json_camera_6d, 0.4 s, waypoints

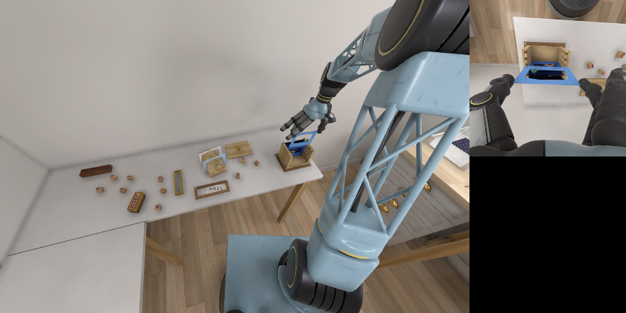R 358 -124 850, -7 65 76, -97 15 -21, 128, tips 0 -78 176, 30 118 163, 0 73 178, -30 120 161. Camera 824, 0 -63 -78
{"arm": {"position": [0.358, -0.124, 0.850], "rotation": [0.250, 0.746, -0.618, -0.966, 0.146, -0.214], "gripper": 0.128, "thumb": [0.000, -0.078, 0.176], "index": [0.030, 0.118, 0.163], "middle": [0.000, 0.073, 0.178], "ring": [-0.030, 0.120, 0.161]}}

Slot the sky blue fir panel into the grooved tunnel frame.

{"arm": {"position": [0.360, -0.117, 0.858], "rotation": [0.251, 0.746, -0.617, -0.966, 0.148, -0.214], "gripper": 0.125, "thumb": [0.000, -0.077, 0.176], "index": [0.030, 0.123, 0.159], "middle": [0.000, 0.072, 0.178], "ring": [-0.030, 0.120, 0.161]}}
